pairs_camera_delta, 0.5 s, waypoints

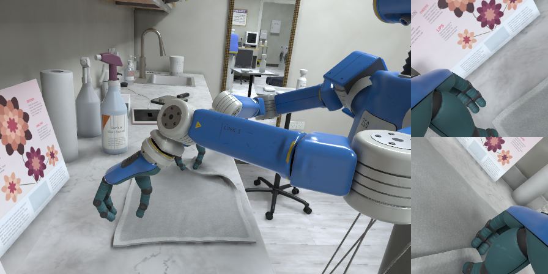R -53 90 963, -10 94 34, -98 -3 -20, 23, tips 15 26 124, 21 65 125, 4 64 125. L -159 149 611, -7 94 34, 99 3 13, 38, tips 15 -20 124, 21 -73 125, 4 -73 125. Base. Camera 1349, 8 -94 -34

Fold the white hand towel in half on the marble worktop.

R: position x=+6 y=+1 z=+2 grip=-14 thumb thumb_x=+0 thumb_y=+6 thumb_z=+1 index index_x=+0 index_y=-9 index_z=+0 middle middle_x=+0 middle_y=-10 middle_z=+0 | L: position x=+0 y=+0 z=+0 thumb thumb_x=+1 thumb_y=+0 thumb_z=+0 index index_x=+0 index_y=+0 index_z=+0 middle middle_x=+0 middle_y=+0 middle_z=+1 | base forward=+0 left=+0 turn_left=+0.0
